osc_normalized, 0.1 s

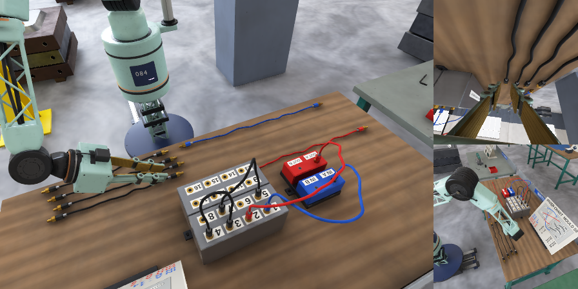R 815 -106 55, 1 82 -57, -100 1 0, 29. Base. Camera 1355 -116 721, -63 26 -73, 41 91 -3

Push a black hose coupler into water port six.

[-0.004, 0.047, -0.040, 0.000, 0.000, 0.000, 0.67, 0.000, 0.000, 0.000]
